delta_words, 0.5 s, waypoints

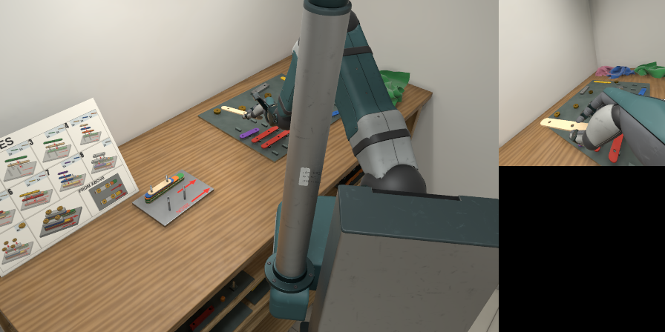R 21 779 1198, -71 60 37, 46 0 89, 6, tips 16 31 124, 16 61 125, 6 44 63. Base. Camera 924, 2 64 77, 100 -3 0

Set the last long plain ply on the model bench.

R left 75 up 45 near 178 ccw 14 tipleft 1 close 6t502517494i503484494m500500500 B500500500
